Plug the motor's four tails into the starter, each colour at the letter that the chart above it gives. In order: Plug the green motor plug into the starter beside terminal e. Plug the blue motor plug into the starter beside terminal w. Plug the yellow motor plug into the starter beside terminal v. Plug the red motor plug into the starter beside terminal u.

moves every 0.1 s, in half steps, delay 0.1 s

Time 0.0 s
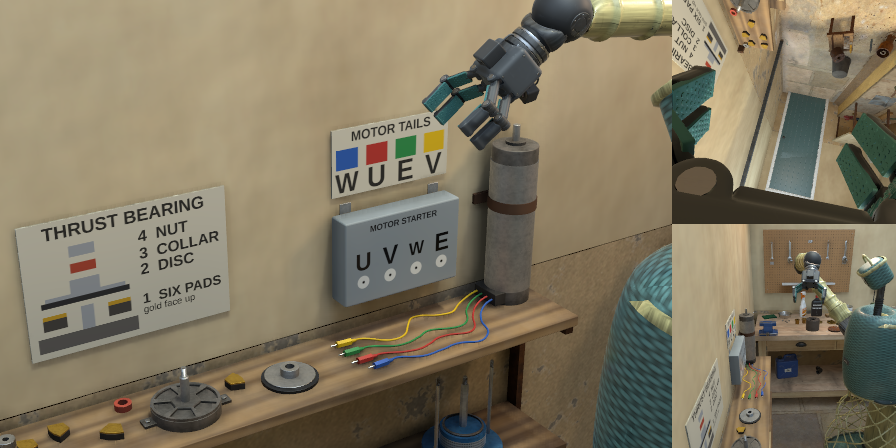C523 R546621630429566475535501406112e689604705

hold
R491508509505502504500
R480522528513506510494
R469534547522508515500
R463544560526508519495
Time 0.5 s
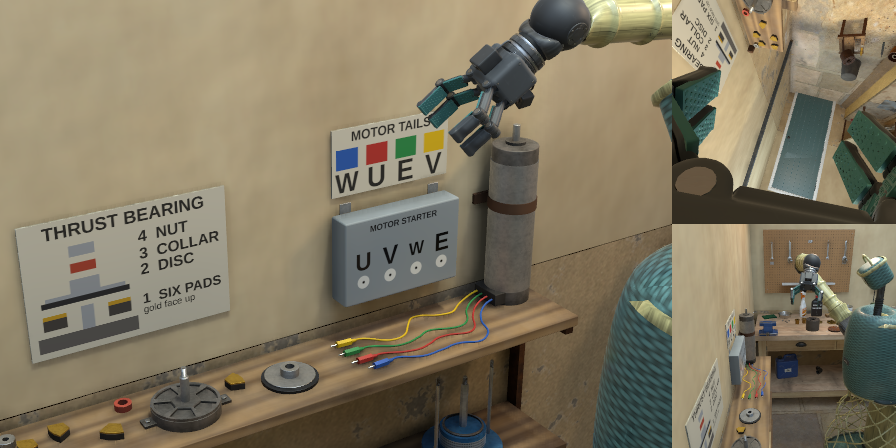C523 R542626635424563483531512406106e690604704

R463550564530504521500
R467552566532502522495
R470554563532500522500
R473554558530496521495
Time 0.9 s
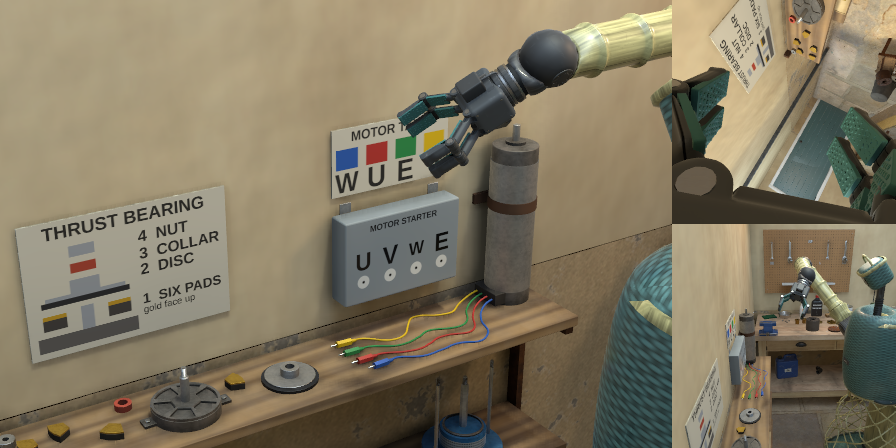C523 R535637650415553497526537411097e692604704

R474554550529492518500
R476556542527490517495
R477556535524490516500
R479554530523488517495
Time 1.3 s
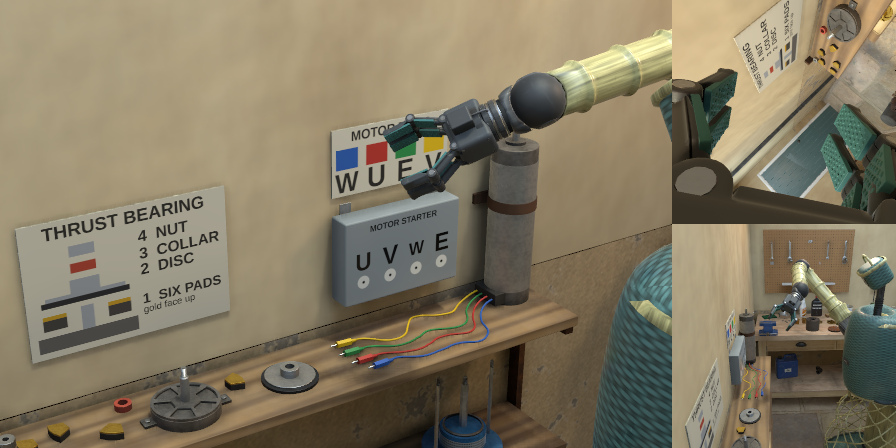C523 R530648659409542500526557422087e690610710

R479552526522488519500e483572556
R480552524520486518495e480586561
R480550524517486519500e483592560
R481548522519488520494e484598557
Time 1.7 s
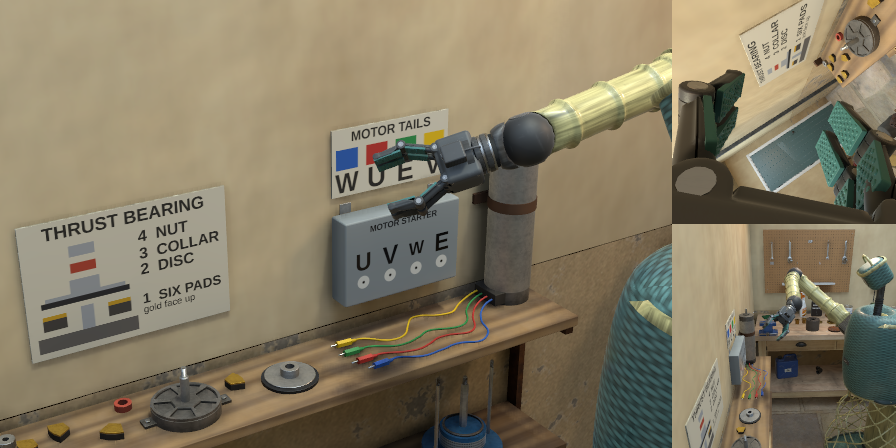C523 R525659665404529496524571434077e686627722

R484546521518488522500e488608554
R484542524518488524494
R487540527519490525500
R491540529523490526493
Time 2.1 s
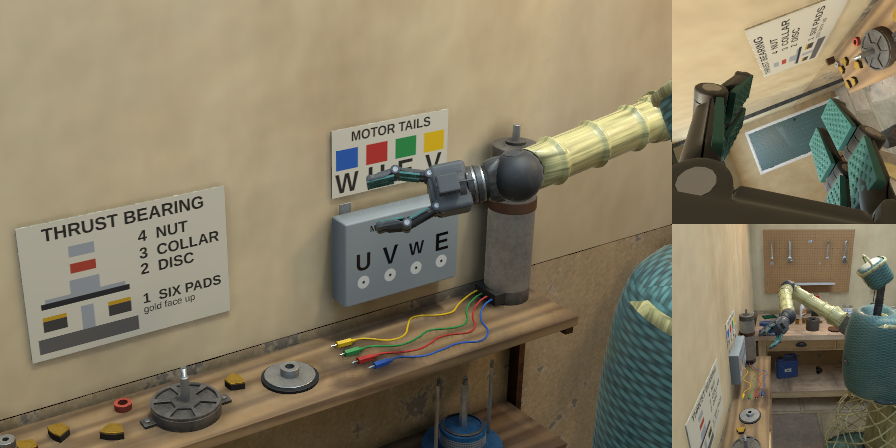C523 R522669670401514491516583447065e684649732

R494538531525490527500
R497538534529490527492
R502540534536488526500
R504542529544484523500
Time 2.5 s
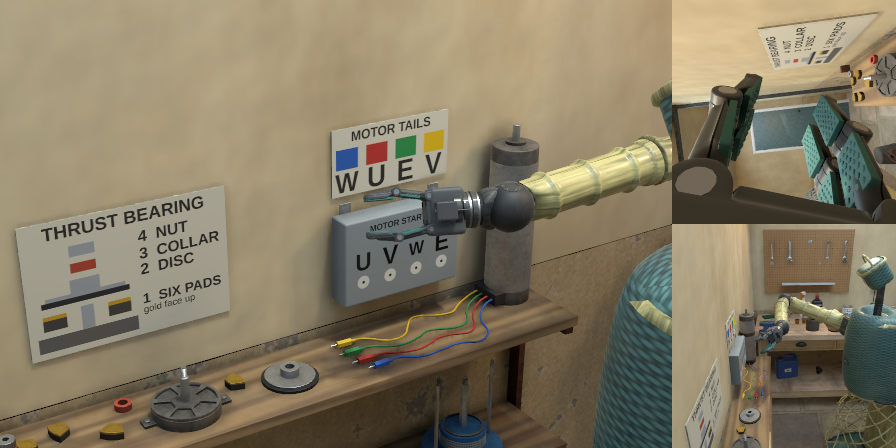C523 R521677677401498484503595468050e687674737

R506544520557478520500
R507550510568472514500
R507554499573466510500
R509552491573462504500
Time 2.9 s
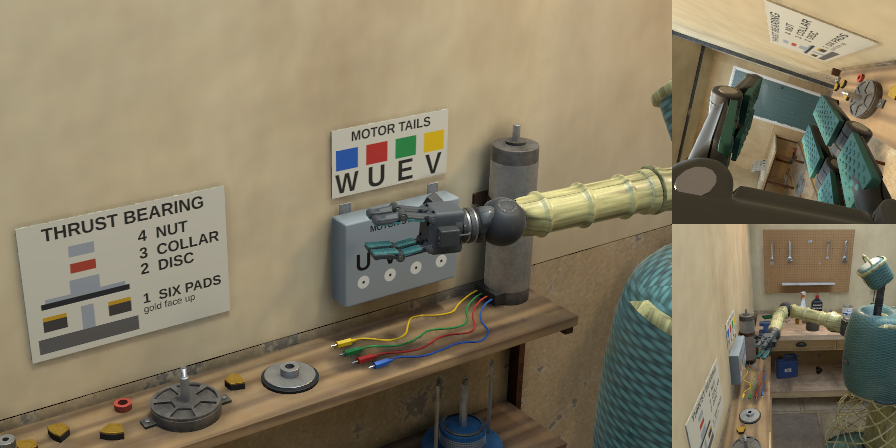C523 R523688680407499464493599515050e691688738

R510556487573460499500
R513556486573458495500
R516560490571454489500
R517562497572454483500
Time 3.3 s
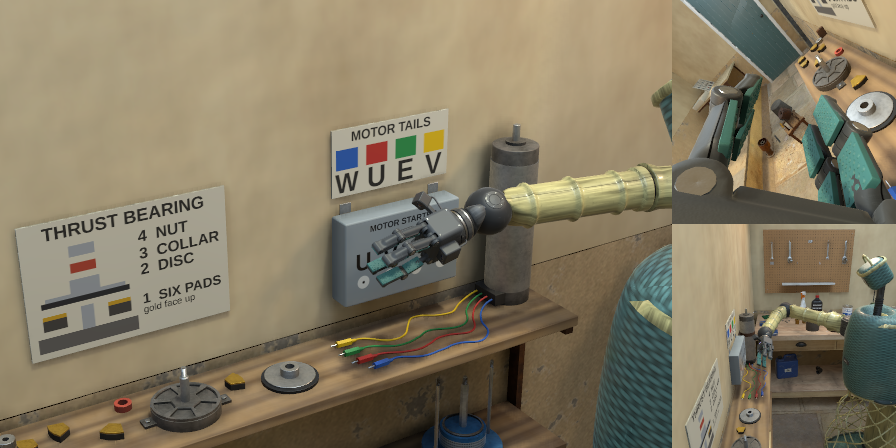C523 R526700677422528444483577561050e688684738

R516568503572454479500
R516568512573454472500e437424497
R514568522574458469500e422420492
R507564532573464466500
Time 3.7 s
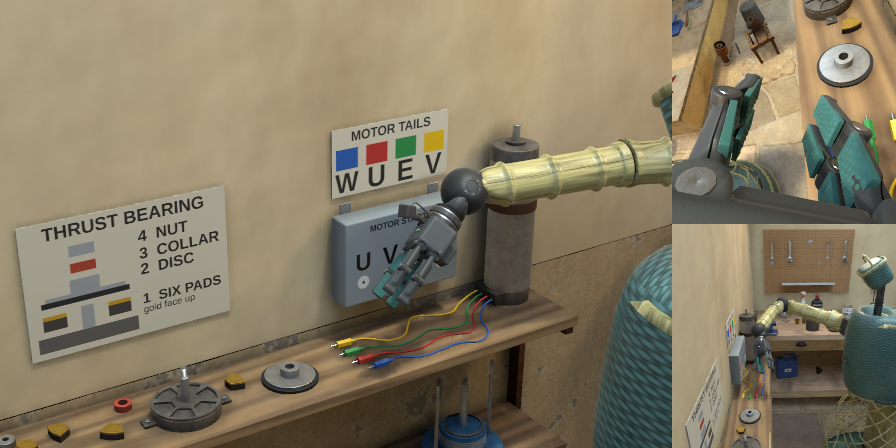C523 R529716680450570449469541586050e675669738

R497558540573472466500
R486550544575478467500e394398468
R474542541573486472500e389404459
R462536538571490480500e386408451
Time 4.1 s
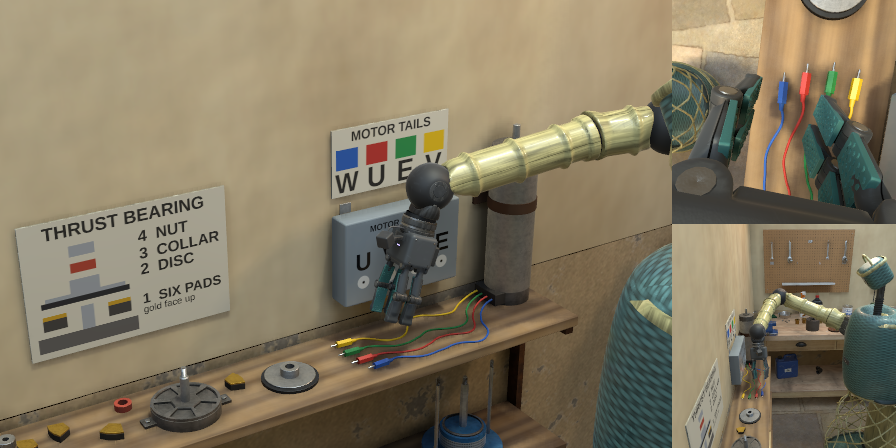C523 R527728690475596488458501591050e654650732

R457528526561494489500e395426451
R456520513548496496500e411450458
R470514503530498501500e443468471
R487504499513500501500e474484485
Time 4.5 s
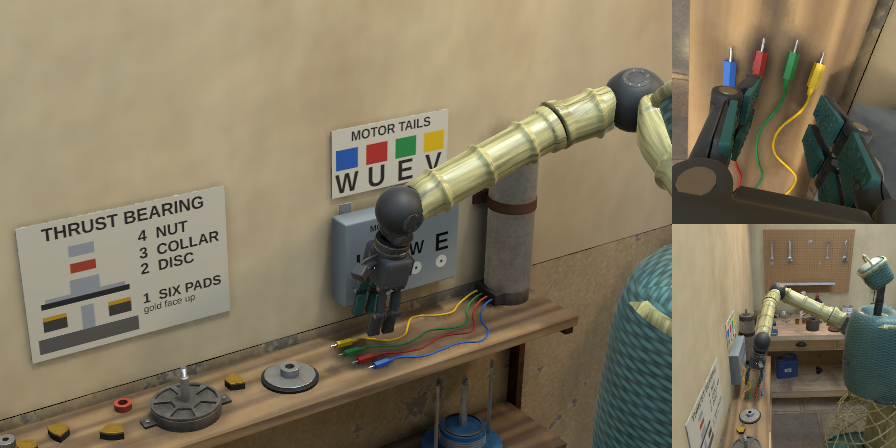C523 R519733694480596521454472584050e637639724

R499500497
hold
hold
hold
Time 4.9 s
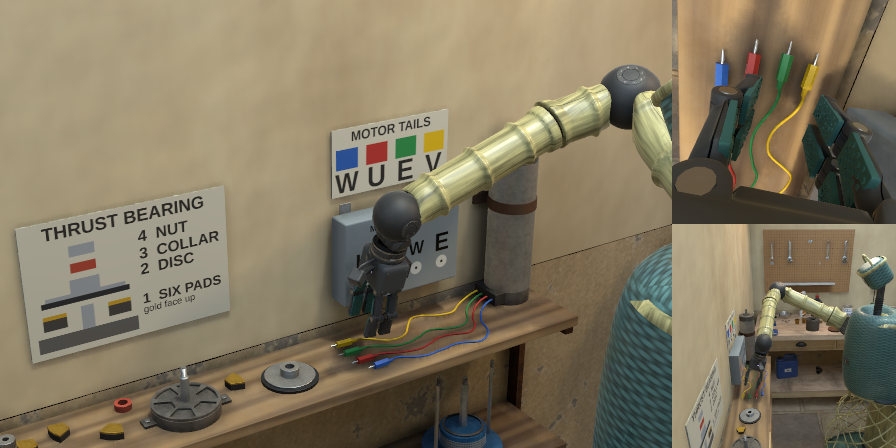C523 R519733694480595522455471584050e636638723

hold
R499500497
hold
hold
R501500498
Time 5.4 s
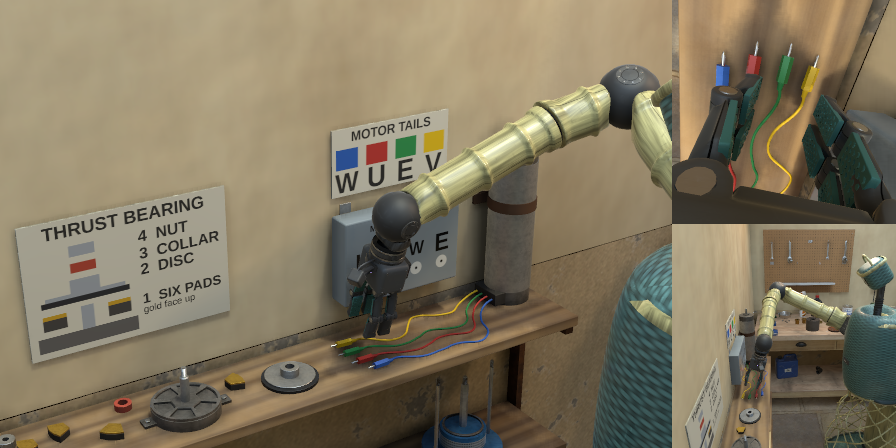C523 R518733694480595522455471584050e635638723

hold
R500504500498500499472
R497518505492500494500
R496534509486498491500
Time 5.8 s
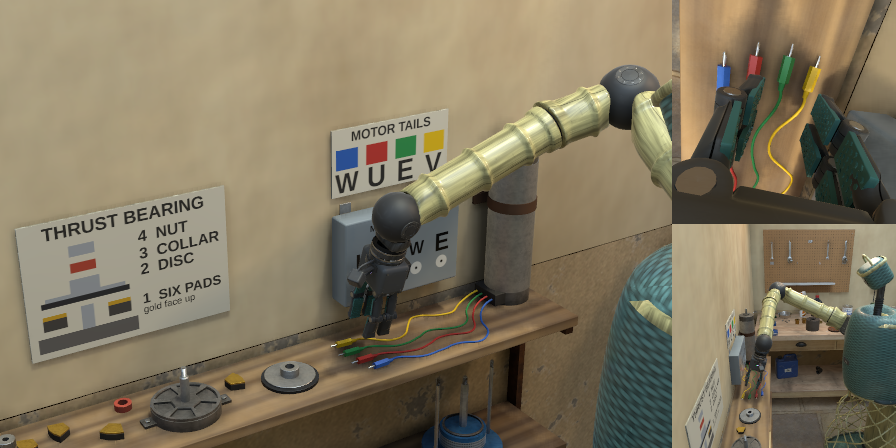C523 R518734694482596520454474585025e635640724

R494546513483498490500
R495550511483498490500e490552517
R495546506484500492500
R496538505489500495500
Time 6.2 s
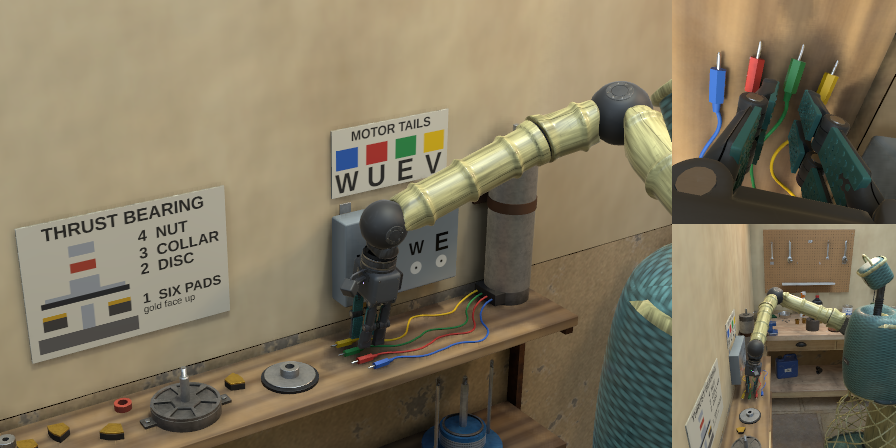C523 R517745696488599507452488587022e633649727

R497524501
R498514499498500499500
hold
R500508500500500500478
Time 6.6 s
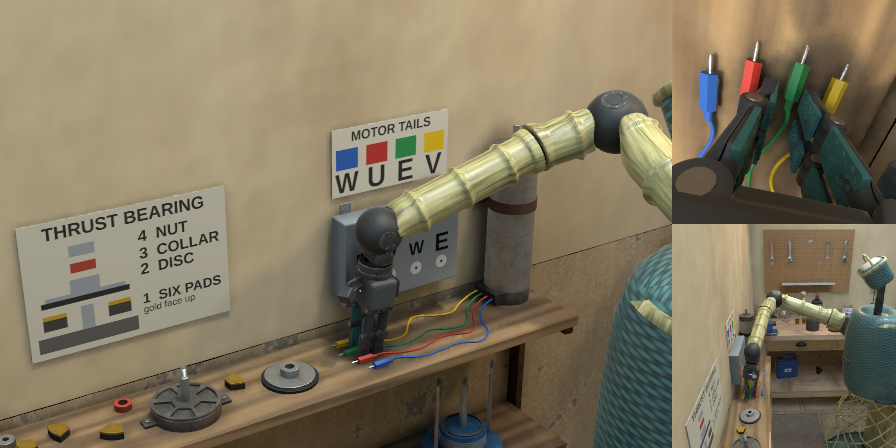C523 R517747697490599505452491587022e631651727

hold
hold
hold
hold
hold
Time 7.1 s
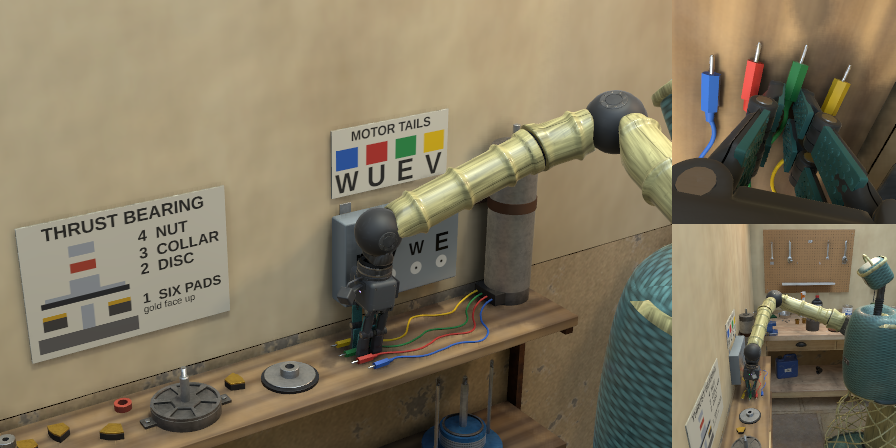C523 R517747696490599505451491587011e631651727

R507484499501508507500
R517460497503518517500e548476507
R537440497505530527500e579466511
R553438500504540533500
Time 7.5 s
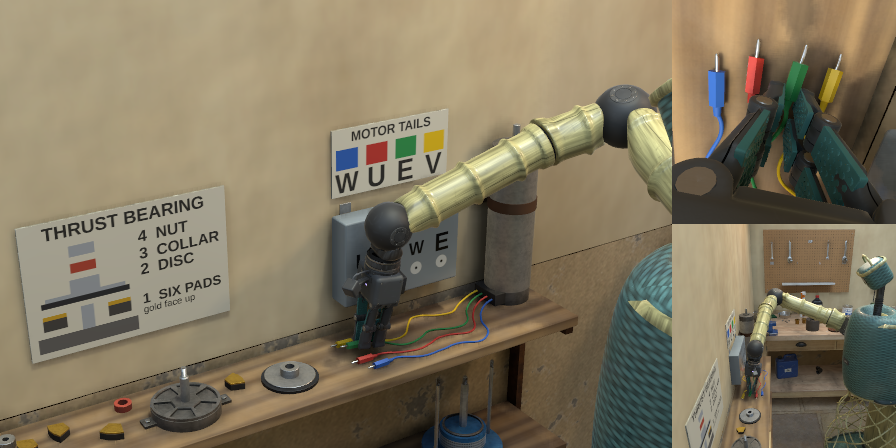C523 R521740696480598509465484592011e641647728

R563448507505546536500
R566458511505548536500e605478507
R571464513504550535500e602496508
R576466518502552529500e594502507
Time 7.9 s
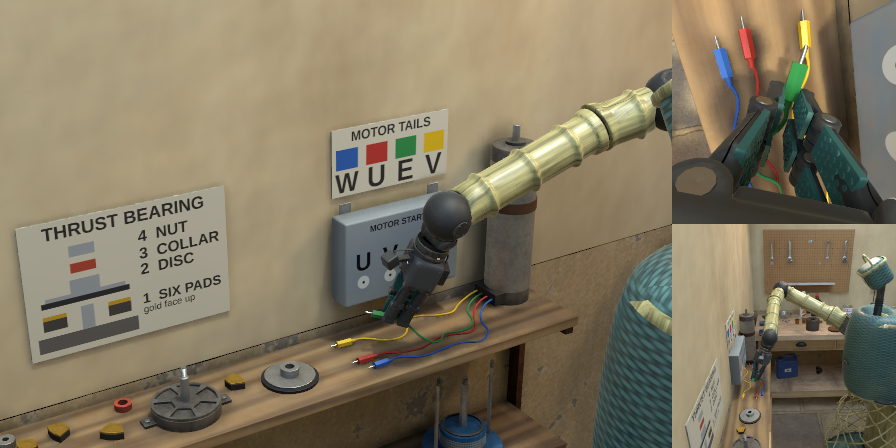C523 R535731698460589523504477597011e664642730

R578468523495556520500e583500502
R578470528489558510500e573498499
R574474530481556498500e562496496
R571476533475554488500e549494494
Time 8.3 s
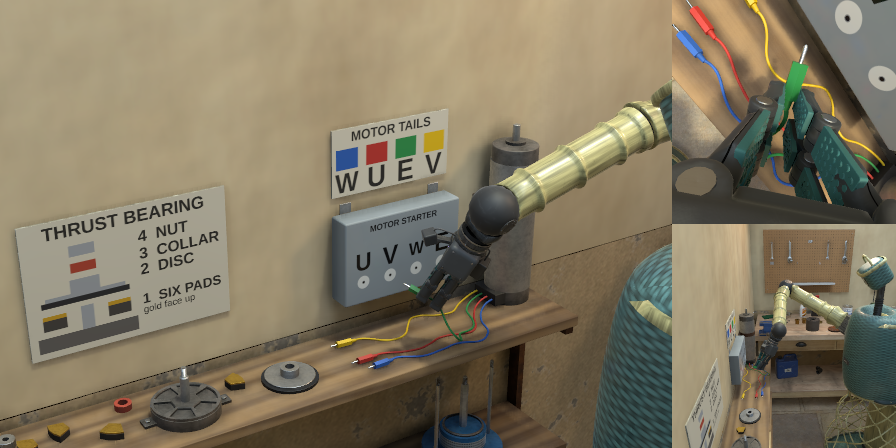C523 R552724704463587532545486588011e681642730

R563480534469550481500e536498495
R554482536465548477500
R540486537465546477500
R527488537465544479500
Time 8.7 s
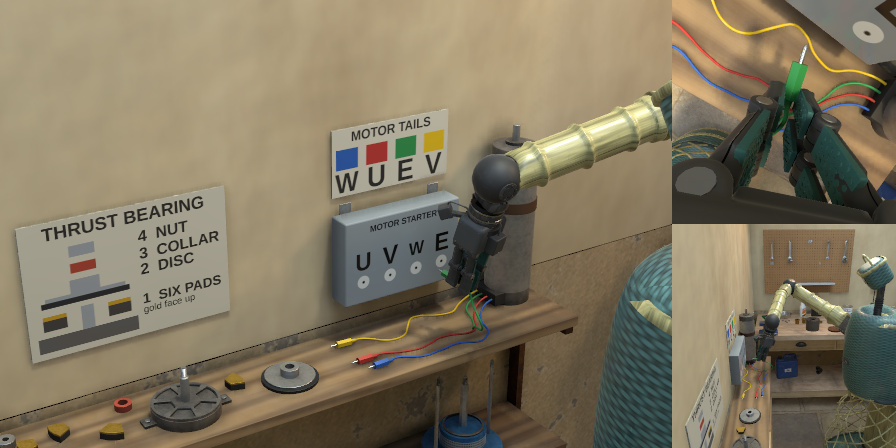C523 R565720712485597519572498569011e688641729

R512492532473536483500
R499496526480526486500e480504504
R495498515488514492500e485506504
Re495504502
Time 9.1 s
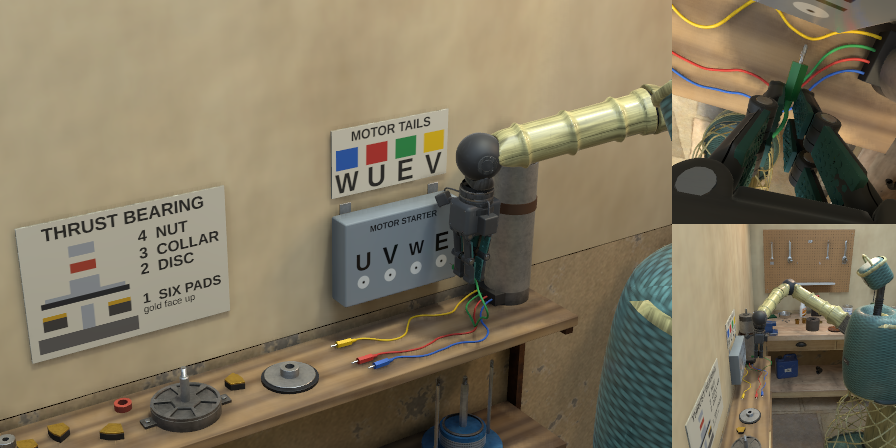C523 R566719717497600505585500553011e685642729

hold
hold
R489500506502502501500
R480500510
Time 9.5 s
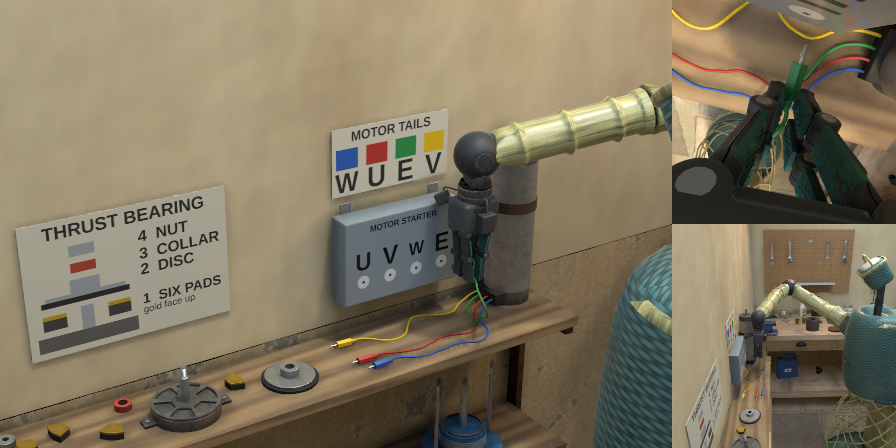C523 R565719718497600505585500552011e685642729

R480498510
R486498511503500499500
R490498513
R490498513
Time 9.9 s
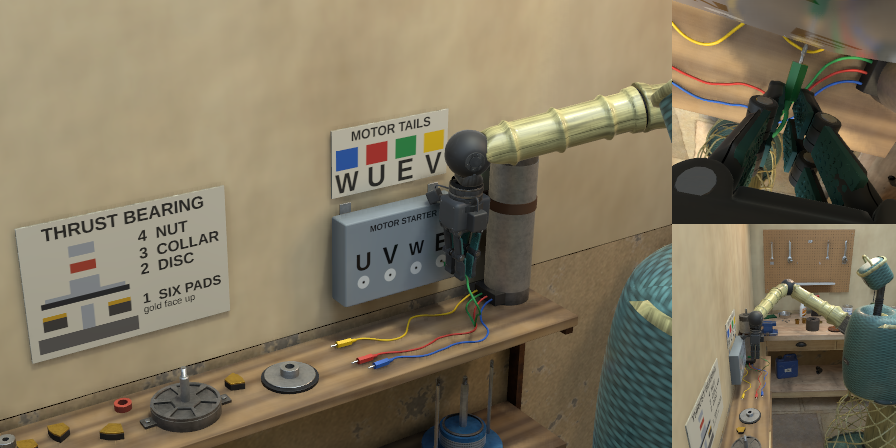C523 R562719721497600506585499552011e681641729

R493500510
hold
hold
hold
R495500506501500503500e498510504
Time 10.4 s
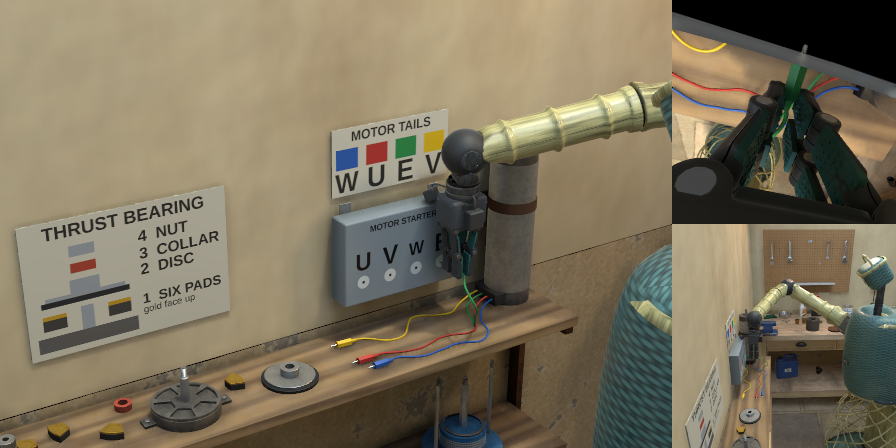C523 R561719722497600506585499552011e680641729

R490500513
R488500516502500501500
R488500516
R490500513504500502500
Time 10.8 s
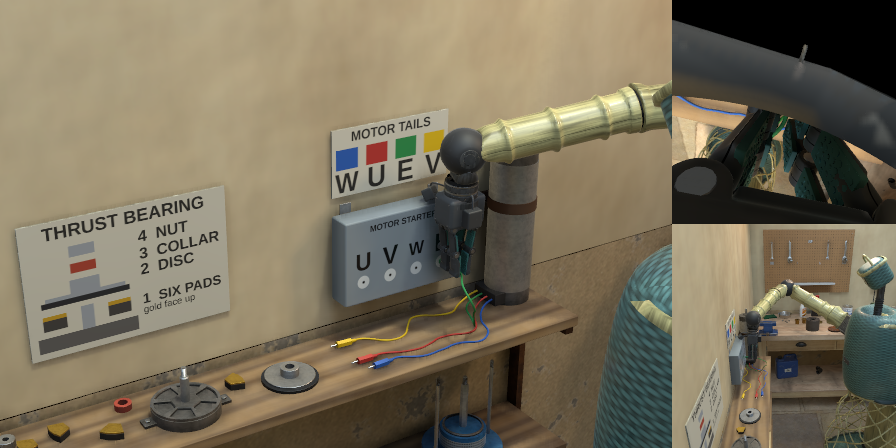C523 R560719723498600506585499552011e679642730

hold
hold
R496500505
R502500496
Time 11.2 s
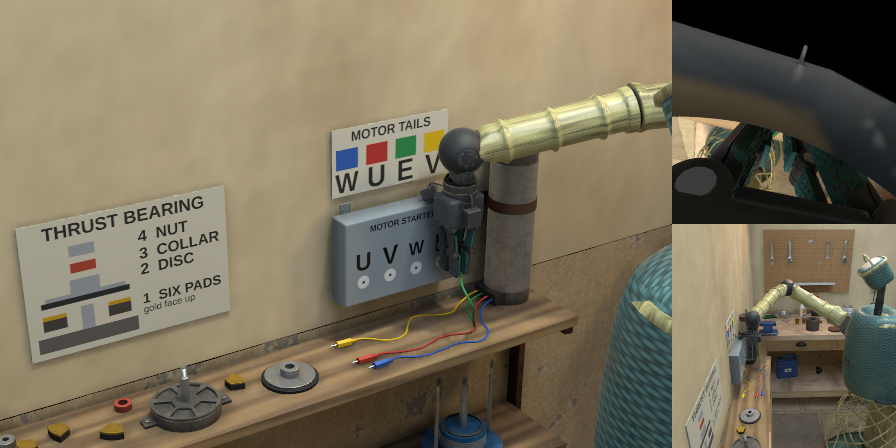C523 R560719723498600506585499552011e679642730

hold
R500498496
R500498496
hold
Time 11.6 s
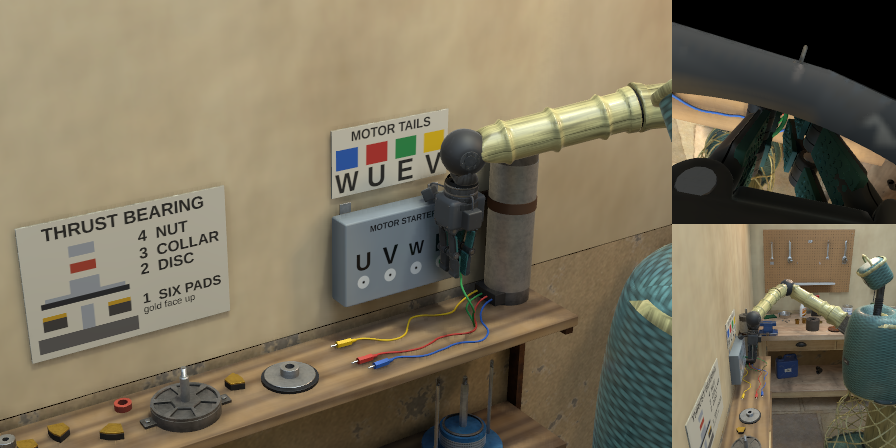C523 R560719723497600507586499552011e680641729

R500498496500500500513
hold
hold
hold
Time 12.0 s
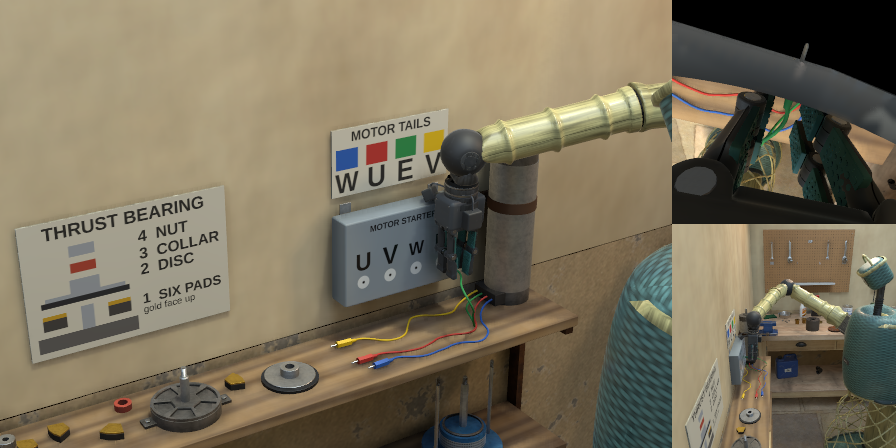C523 R560719723497600507586499552024e680641729

R501496498500498500500
R501484489505490504500
R501470478512482508503e518492495
R496466461521472512500e519486491
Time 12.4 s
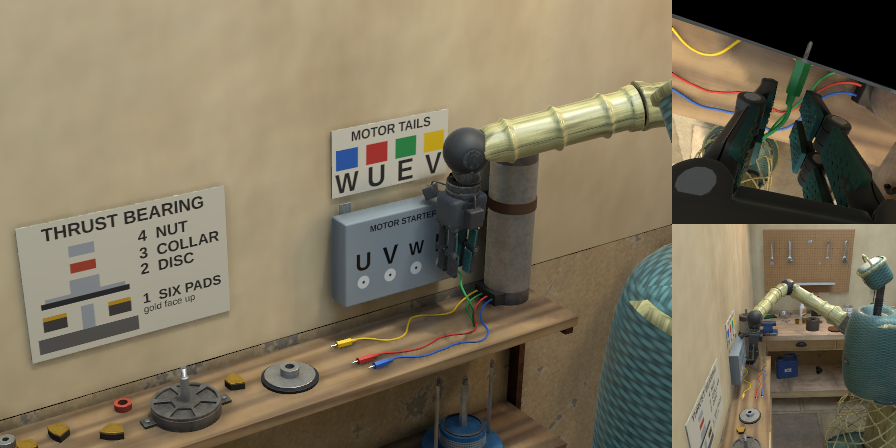C523 R560716721493599511582499558026e682640729

R487472448528462515505e515482492
R478482439534454518500e508484493
R473492434534452518504e502490496
R470502433532450517500
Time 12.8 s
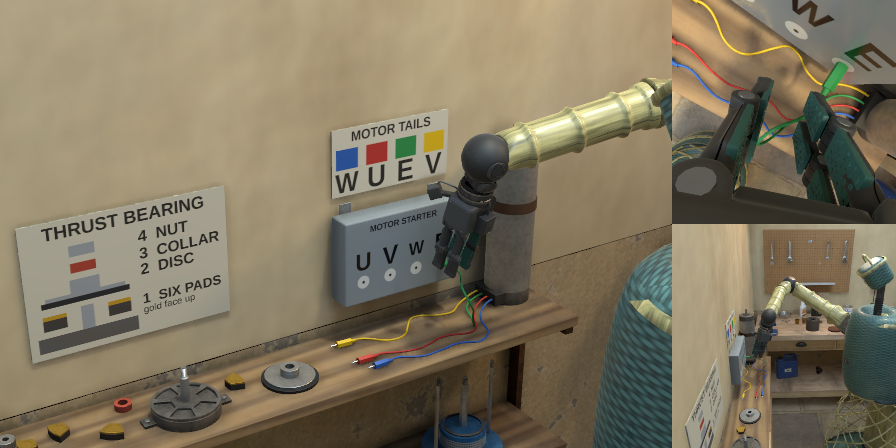C523 R556712708475592529560492580035e684637727

R465508433531448514504
R461516433528446506500
R455522435525444498504e449494500
R451530439521446488500e430492498
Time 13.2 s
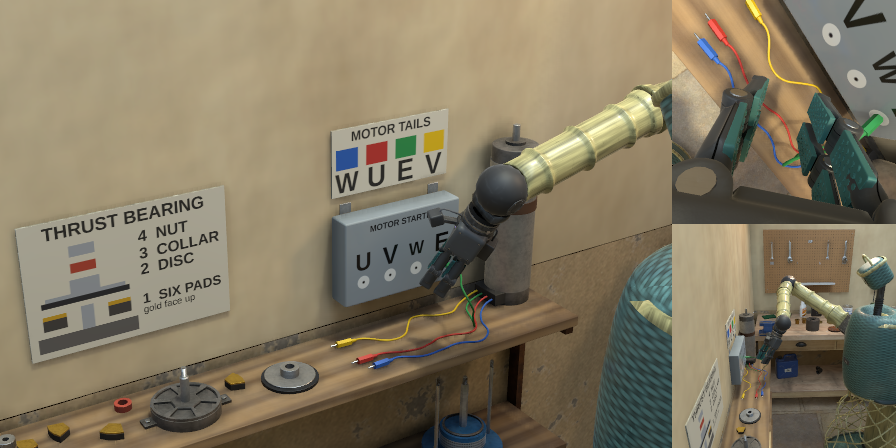C523 R548715694457584534525475594043e676635727

R449536445517448477503e413484492
R448540451514450469500e399478484
R447544457513452464503e392482480
R452550466512454461500e393490479
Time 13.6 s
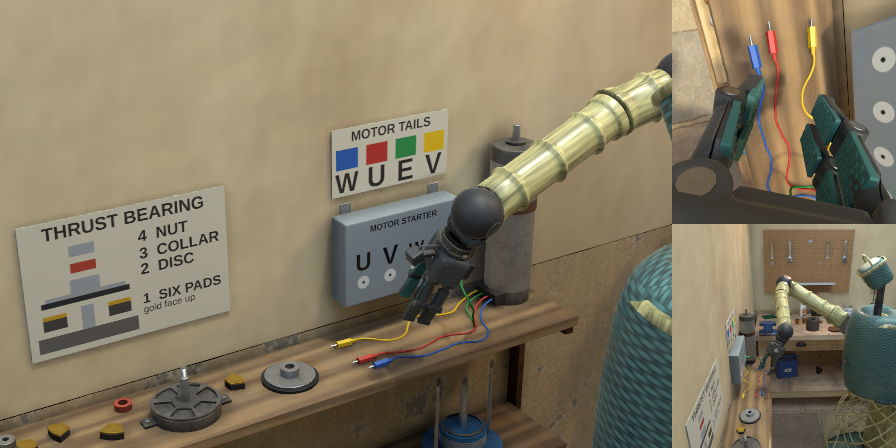C523 R537724683464589529483463591049e655631724

R458554476511456463500e399500479
R468550487510464469500e419506484
R479542497508474477500e441510490
R491524500503486488500
